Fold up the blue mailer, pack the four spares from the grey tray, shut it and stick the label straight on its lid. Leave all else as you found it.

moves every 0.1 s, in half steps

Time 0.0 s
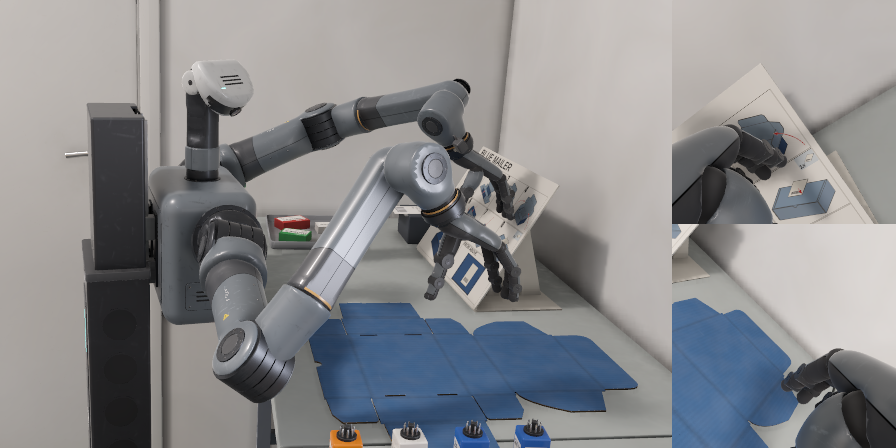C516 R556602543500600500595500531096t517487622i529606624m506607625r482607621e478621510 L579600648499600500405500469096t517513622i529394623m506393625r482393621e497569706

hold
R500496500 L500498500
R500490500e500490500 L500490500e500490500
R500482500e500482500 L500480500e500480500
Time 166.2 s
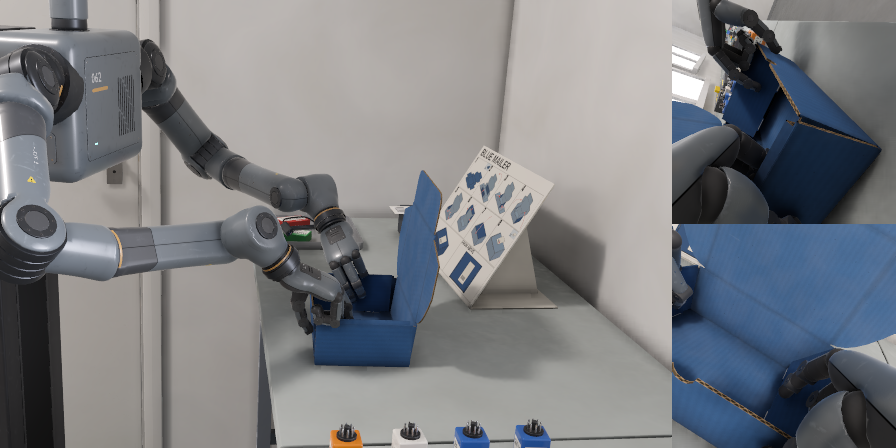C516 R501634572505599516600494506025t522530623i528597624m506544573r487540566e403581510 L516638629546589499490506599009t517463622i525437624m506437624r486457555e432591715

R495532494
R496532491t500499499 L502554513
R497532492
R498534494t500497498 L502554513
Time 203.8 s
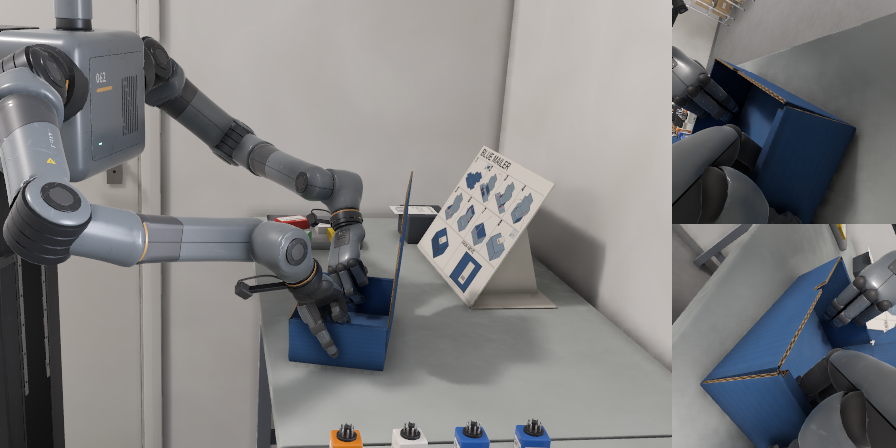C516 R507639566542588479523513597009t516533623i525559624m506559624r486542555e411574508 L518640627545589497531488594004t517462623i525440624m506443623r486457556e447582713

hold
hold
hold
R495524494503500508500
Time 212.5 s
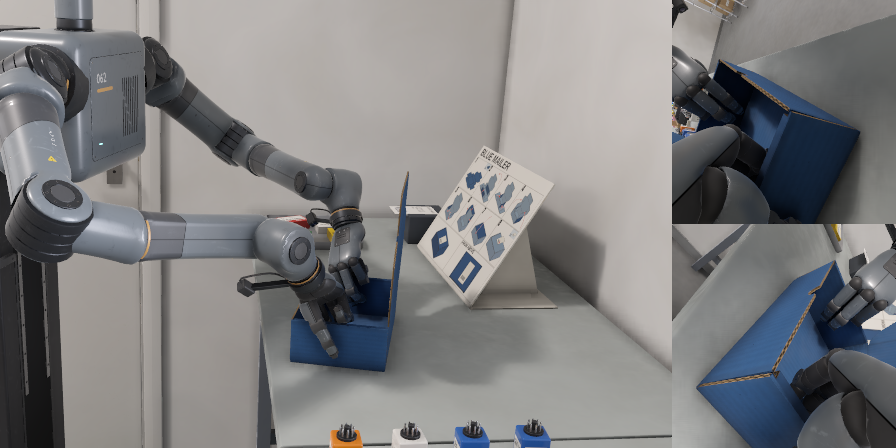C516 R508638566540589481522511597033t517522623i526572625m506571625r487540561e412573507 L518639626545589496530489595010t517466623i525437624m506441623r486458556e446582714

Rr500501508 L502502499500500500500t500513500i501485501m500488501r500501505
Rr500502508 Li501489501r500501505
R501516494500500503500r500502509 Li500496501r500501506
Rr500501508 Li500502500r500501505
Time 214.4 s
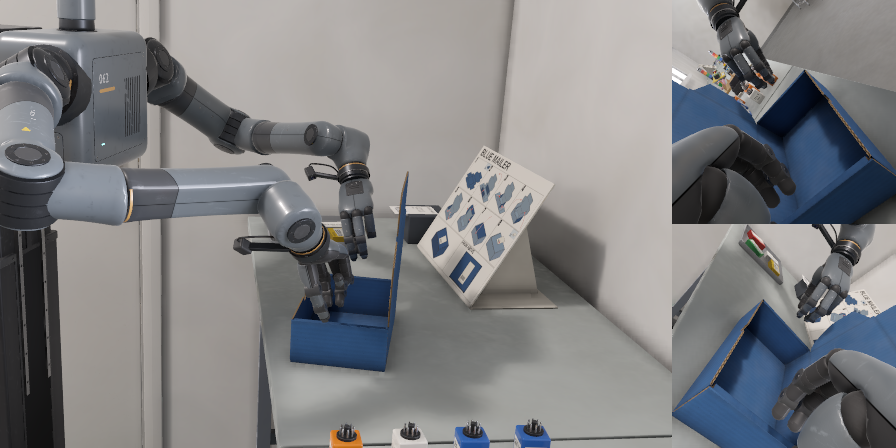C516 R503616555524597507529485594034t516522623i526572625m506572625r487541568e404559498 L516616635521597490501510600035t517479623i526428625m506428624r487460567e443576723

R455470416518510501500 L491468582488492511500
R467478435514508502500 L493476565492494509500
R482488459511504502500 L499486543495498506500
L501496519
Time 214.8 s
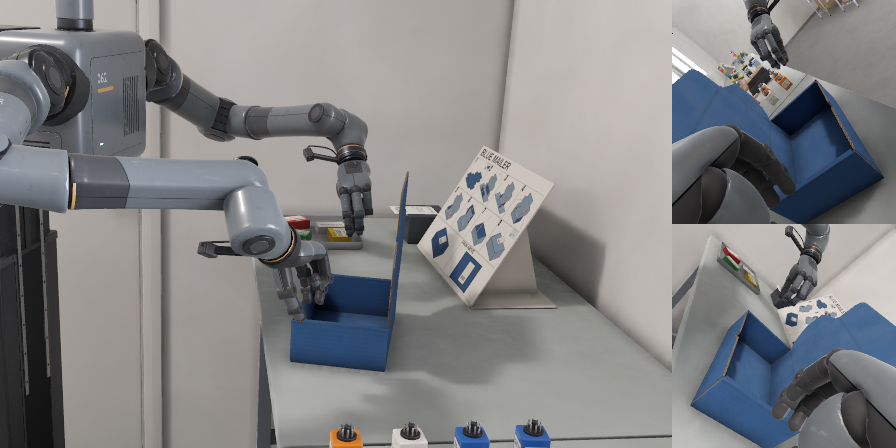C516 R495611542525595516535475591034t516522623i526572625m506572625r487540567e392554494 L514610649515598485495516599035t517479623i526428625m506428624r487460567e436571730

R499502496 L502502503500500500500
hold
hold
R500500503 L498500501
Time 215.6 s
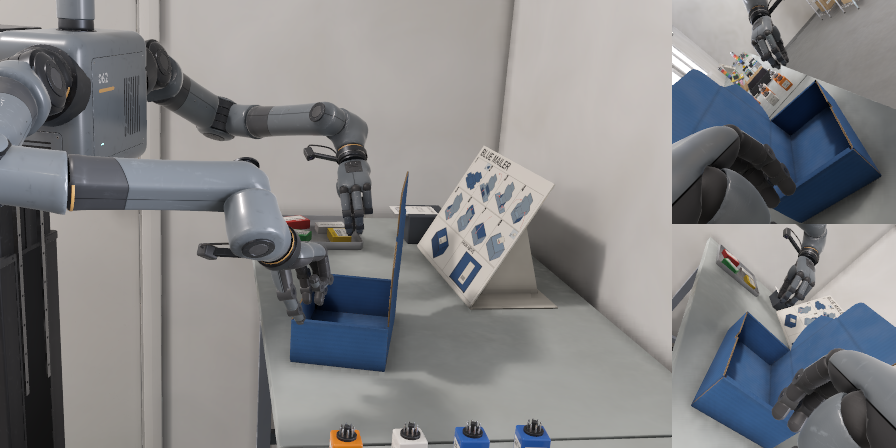C516 R495611541524595518534474590034t516522623i526572625m506572625r487540567e392555494 L514610650515598484495517598035t517479623i526428625m506428624r487460567e435571731

hold
L499500498
hold
Lt500501500i500499500m500501500
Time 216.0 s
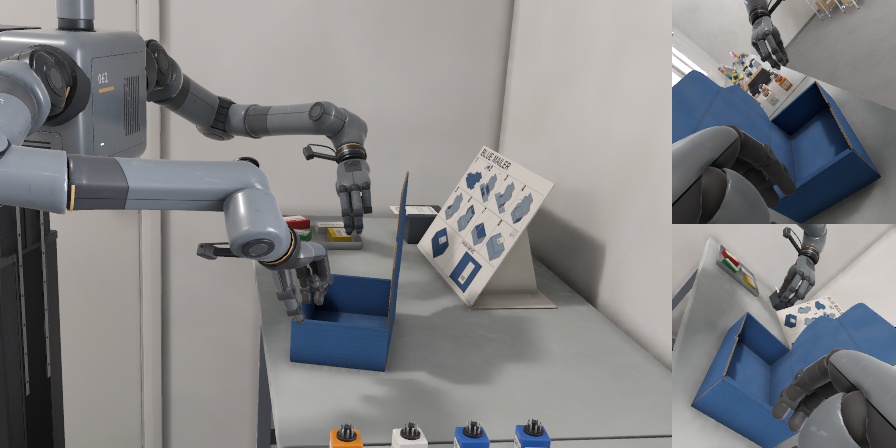C516 R495611541525595518534474590034t516522623i526572625m506572625r487540567e392555494 L514610650515598484495517598035t517479623i526428625m506428624r487460567e435571731

Lt500508501i501491502m500508496
Lt500520502i502479502m500520480
Lt500528499i502475500m500526462
Lt500525497i502478497m500517459
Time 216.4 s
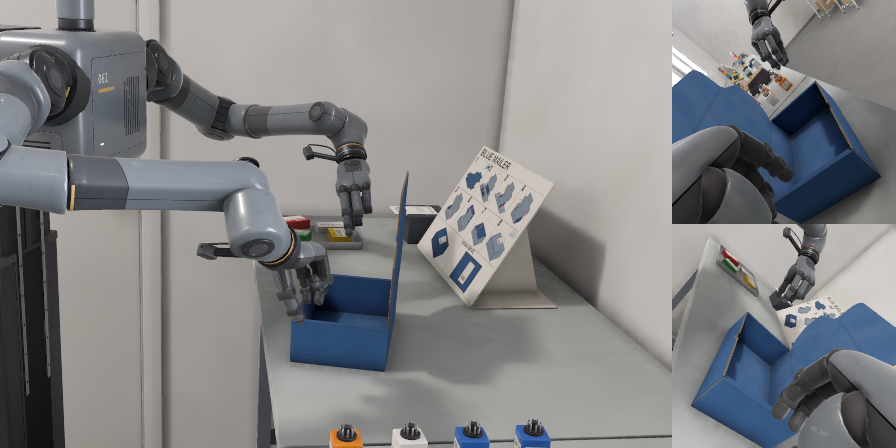C516 R495611541525595518534474590034t516522623i526572625m506572625r487540567e392555494 L514610650515598484495517598053t517498625i528407627m506450602r487460567e435571731

hold
Lm500502492
Lm500500497
Lm500500498
Rt500499500i500502500m500499499
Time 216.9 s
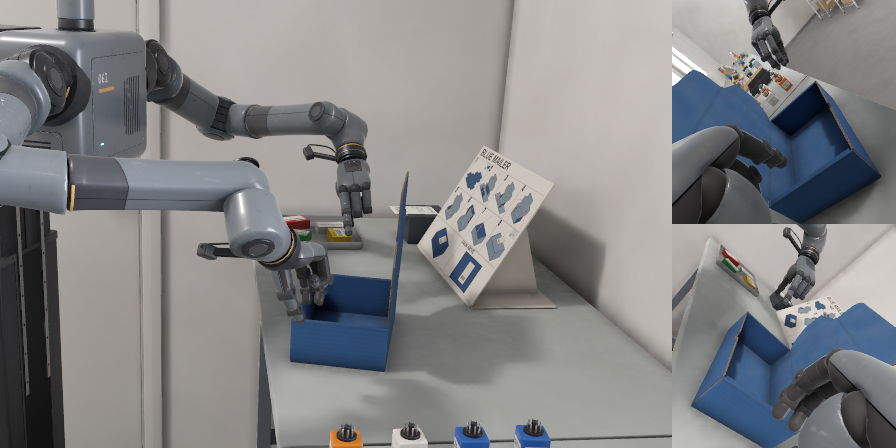C516 R495611541525595518534474590034t516522623i526572625m506572625r487540567e392555494 L514610650515598484495517598071t517513622i529395624m506456576r487460567e435571731

Rt500492502i501510502m500491495
Rt500480502i502521502m500476478
Rt500472499i502524500m500476463
Rt501475496i502521496m500485463
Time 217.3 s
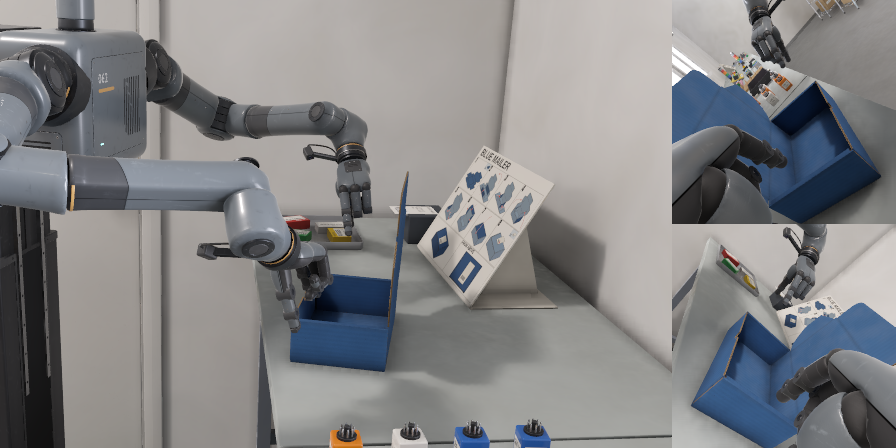C516 R495611541525595518534474590052t516502625i528593627m506549601r487540567e392555494 L514610650515598484495517598071t517513622i529395624m506456575r487460567e435571731

Rm500495478
Rm500497491
Rm500499494
Rt500499500
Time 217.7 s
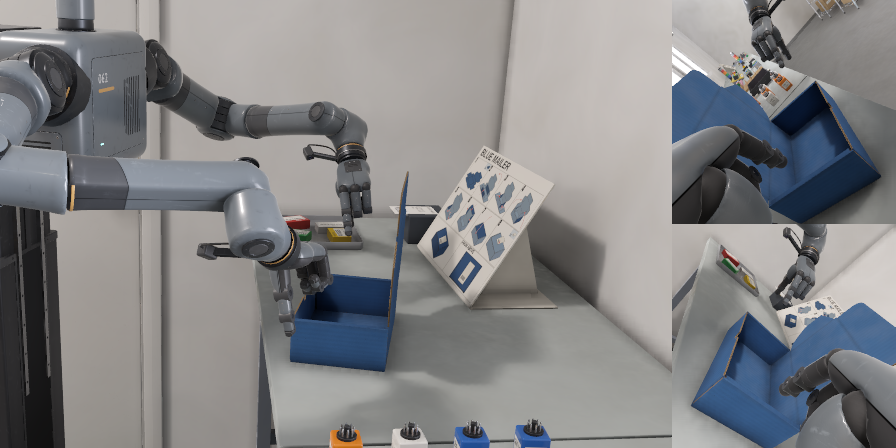C516 R495611541525595518534474590068t517487622i529601625m506543577r487540567e392555494 L514610650515598484495517598071t517513622i529395624m506456575r487460567e435571731

hold
hold
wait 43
Rt500512502i500497500 L487506537501504502500t500496501i499505501
Rt500517502i499492500 L476512575505508504500t500490502i499510501
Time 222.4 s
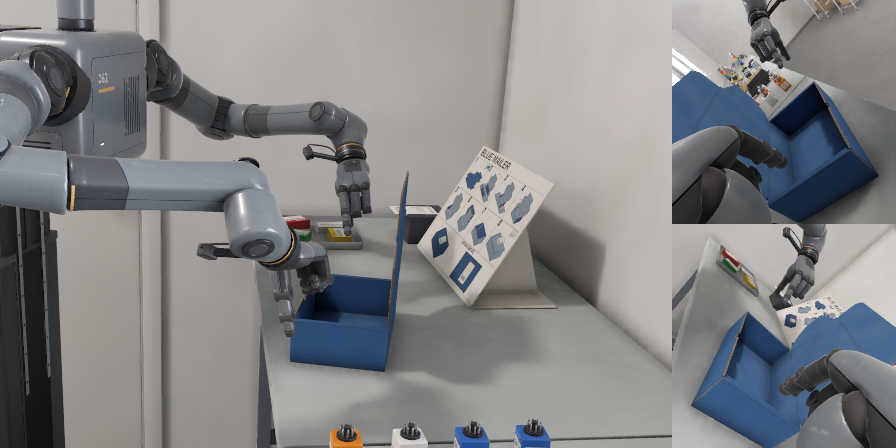C516 R495611541524595518535474590065t517490622i528600625m506544575r487540567e392555495 L513611653514598484496516599069t517512622i529397624m506456575r487460567e433570732

Rt500516501i499491499 L467514604505508504500t500490501i499511500
Rt500512500i500493499 L463516615506510505500t500488500i499512500
Rt499511500i499493499 L459518617506512505500t500489500i500505500
Ri499489500 L462518617508512504500t500495500i499506500
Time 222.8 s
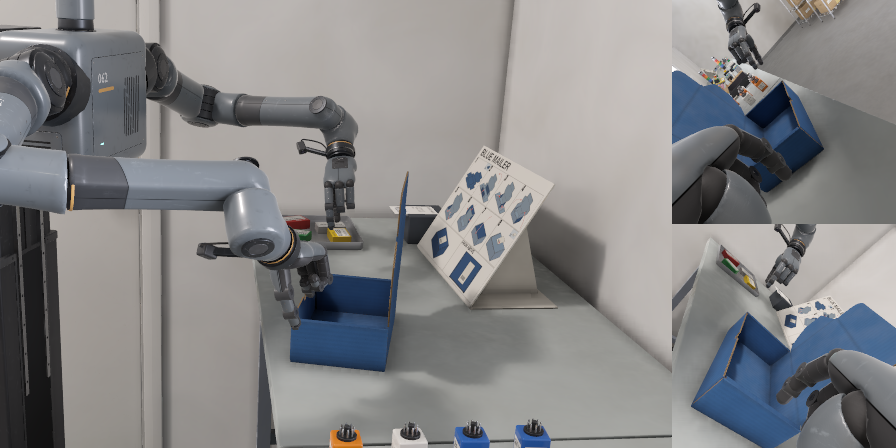C516 R495610541525595518534474590041t517509624i527589625m506544575r487540567e392555495 L505614677511599488503512599047t517497624i527411625m506456575r487460567e422564739

Rt500506500i500496500m500500499 L463518615509512506500t500497500i500502500
R499500498t501517498i499487499m500500497r500500498 L463518615508512507500t500493500i499507500m500500499r500500499
Rt501500500i499497500m500501500r500500501 L461518618508512507500t500498500i500502500m500500499r500500501
Rt500506499i499489499m500500499r500500499 L462518620508512507500t500496500i500505500r500499500
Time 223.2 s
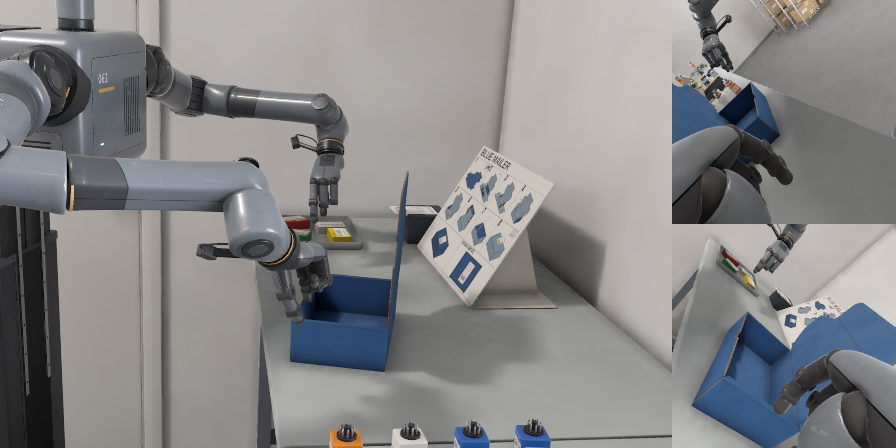C516 R495611541524595518534474590023t517521623i526576625m506544573r487540566e392555494 L497618703506599492512507599039t517491624i527416625m506456574r487460566e414560743

Rt499492500i500503500m500500501r500500501 L461518618508512504500t500502500i500499500m500500501r500500501e484480509
L462518617508512504500e486478508
Rm500500501 L463518615508512507500t500502500e494482505
L465516611509510506500i500499500
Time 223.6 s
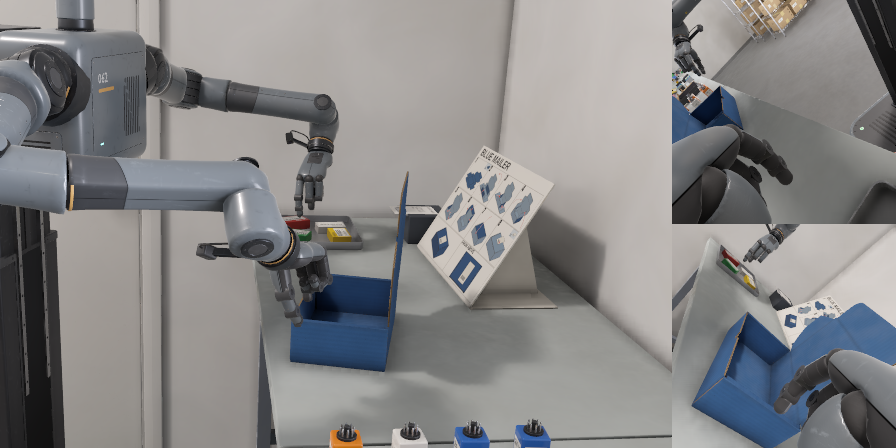C516 R495611541525595518534474590031t516514623i526579625m506544574r487540567e392555494 L488622729503600496520503598040t517493624i527416625m506456575r487460567e411556745

L470514591508508504500
L479510565505506504500
L488506534
hold
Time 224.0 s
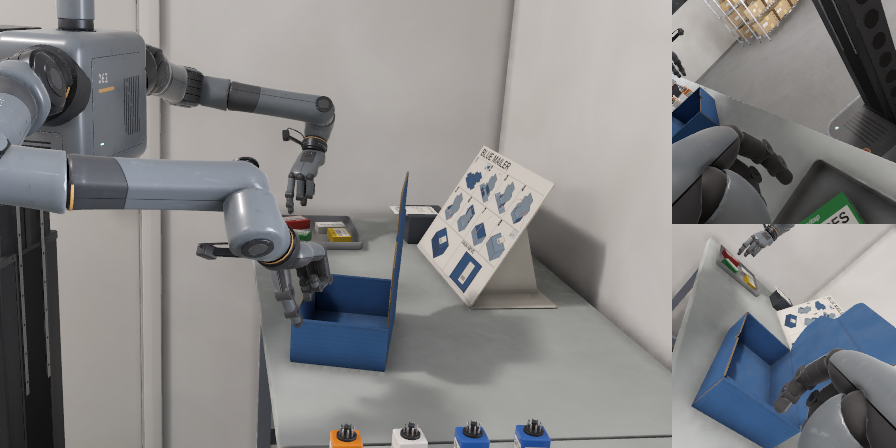C516 R495610541525595518534474590032t516513623i526579625m506544575r487540567e392555494 L484624744501600499525501597041t517493624i527415625m506456575r487460567e411555745

hold
hold
hold
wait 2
R498498501
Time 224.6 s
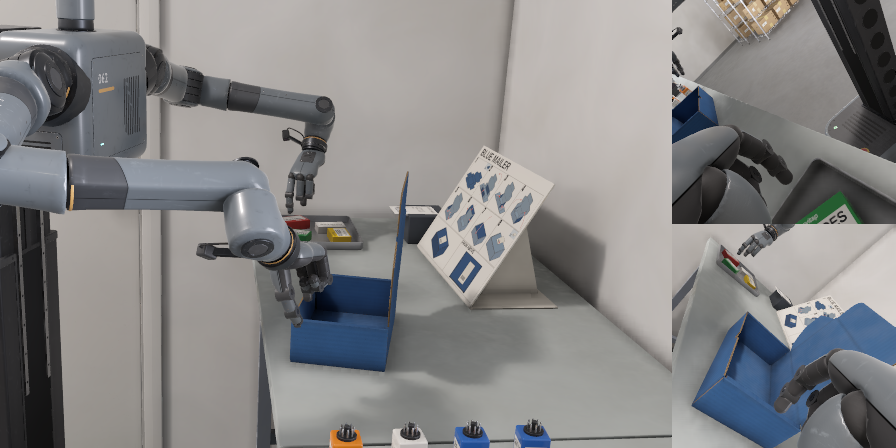C516 R495611541525595518534474590032t516513623i526579625m506544575r487540567e392554494 L483624744500600500525500597041t517493624i527415625m506456575r487460567e411555745

hold
hold
hold
R501500502 L497528500
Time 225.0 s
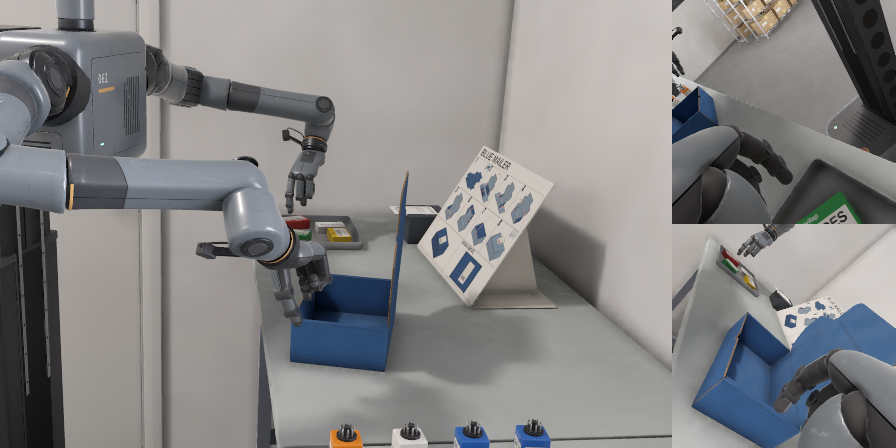C516 R494610541525595518534474590032t516513623i526579625m506544575r487540567e392554494 L484624743500600500525500597041t517493624i527415625m506456575r487460567e411555745

L496556495
R500500500 L498564494
L498558497
L499550498
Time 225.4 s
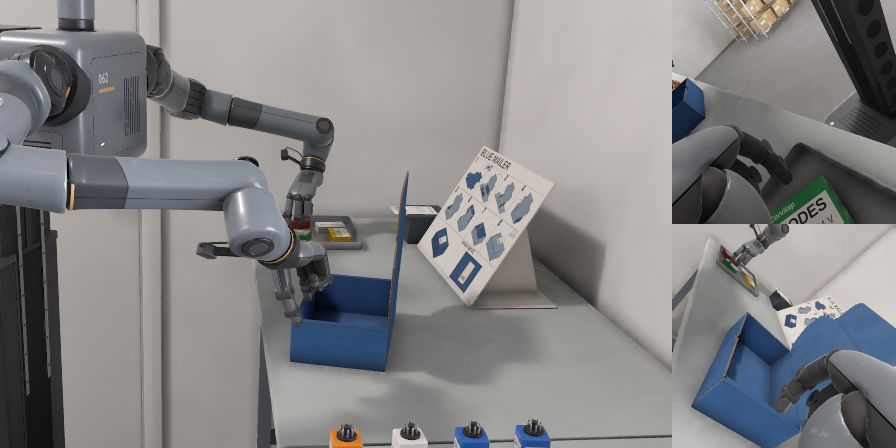C516 R495610541525595518534474590032t516513623i526579625m506544575r487540567e392554494 L483639743500600500525500597041t517493624i527415625m506456575r487460567e413562743

L499538498
L500520500
L500506500
hold
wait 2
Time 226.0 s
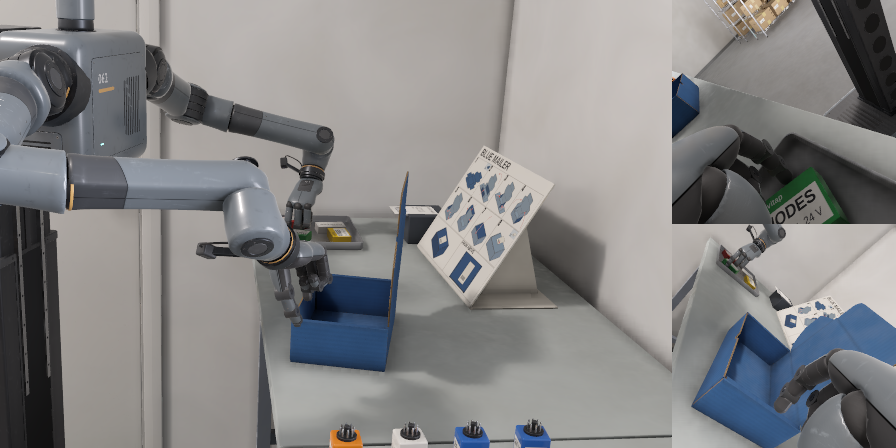C516 R495610541525595518534474590032t516513623i526579625m506544575r487540567e392554494 L483642742500600500525500597041t517493624i527415625m506456575r487460567e414565741

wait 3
Lt500496500i500505500
hold
Li500505500
Lt500497500i500505500
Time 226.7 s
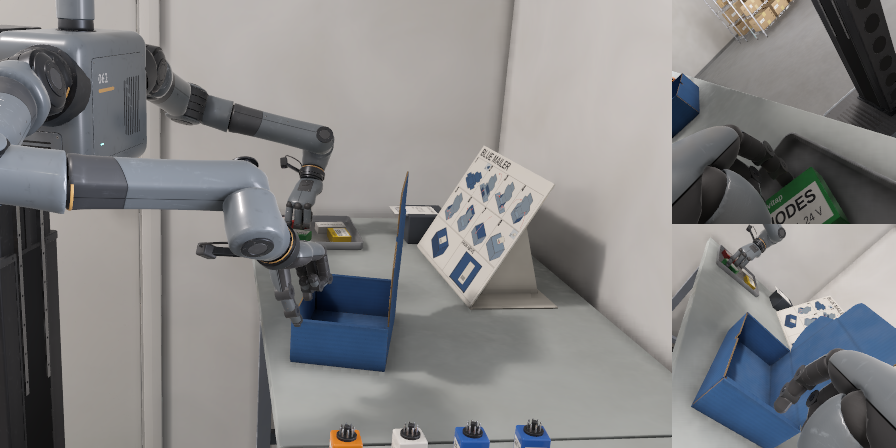C516 R495610541525595518534474590032t516513623i526579625m506544575r487540567e392554494 L483642742500600500525500597035t517489624i527420625m506456575r487460567e414565741

Lt500497500i500505500
Li500505500
Lt500501500i500501500
Lt500496500i500504500m500500499r500500499
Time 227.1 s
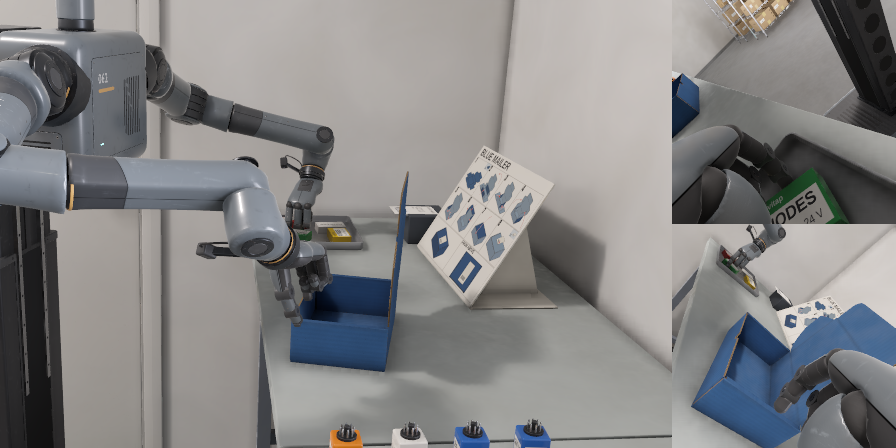C516 R495610541525595518534474590032t516513623i526579625m506544575r487540567e392554494 L483642742500600500525500597032t517488624i526424625m506456575r487460567e414565741

Lt500491500i499508499m500500497r500500497
Lt501488499i499511498
Lm500500497r500500497
Lt502487498i499513497m500500497r500500497
